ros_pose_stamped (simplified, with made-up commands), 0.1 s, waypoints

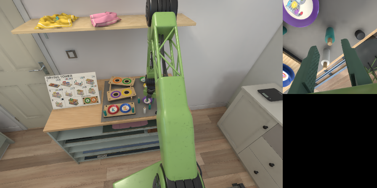R 676 -202 98, 1 0 -100, -70 -71 0, 40. Base. Camera 15 162 921, 66 -28 -69, -39 -92 0
pose: {position: {x: 0.6757, y: -0.2021, z: 0.0985}, orientation: {x: -0.925, y: 0.380, z: -0.003, w: 0.001}}
gripper: {position: 0.0399}
base: {forward: 0.0000, left: 0.0000, turn_left: 0.000}

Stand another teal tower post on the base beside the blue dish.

pose: {position: {x: 0.6757, y: -0.2023, z: 0.0694}, orientation: {x: -0.927, y: 0.376, z: 0.002, w: 0.000}}
base: {forward: 0.0002, left: 0.0007, turn_left: 0.000}
